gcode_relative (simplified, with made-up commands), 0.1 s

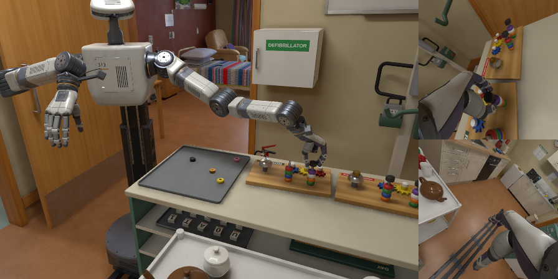R 625 21 298, 0 0 -100, 100 0 0, 96, tips 15 -12 123, 21 106 124, 4 106 125, -13 107 122, -28 104 102. L 455 818 116, 0 0 -100, 25 -97 0, 30, tips 15 -25 124, 24 -70 126, 6 -70 126, -10 -41 61, -22 -39 55. Base. Camera 1474 485 640, -92 -5 -39, -4 100 -2

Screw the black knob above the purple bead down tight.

T2 G91 G1 X0.0 Y0.0 Z0.0 A0.0 B0.0 C0.0 S29.4
T2 M100 (ring) 0.0 0.2 1.5
T2 M100 (little) 1.0 0.1 1.1
